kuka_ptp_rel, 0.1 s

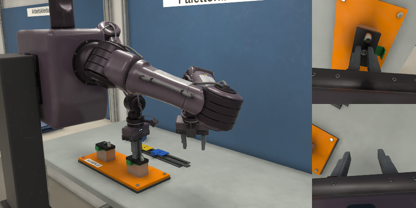R joints 54 59 -63 123 -71 -24 -77, 443 -156 169, 31 25 -92, 63 -78 0, 55. L joints 103 14 -129 118 -53 -4 -67, 336 54 99, 0 -1 -100, -97 -25 0, 12. Torso joints 850. Base. Camera -361 -1002 605, 59 78 -23, 79 -61 -3

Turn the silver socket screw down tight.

R: PTP_REL {A1 -0.12, A2 -0.04, A3 -0.08, A4 -0.10, A5 0.16, A6 -0.12, A7 -0.14}
L: PTP_REL {A1 -0.31, A2 0.35, A3 0.03, A4 -0.36, A5 0.02, A6 0.21, A7 -13.36}
L: GRIP(0.0)
SET_torso({t1 1.1})
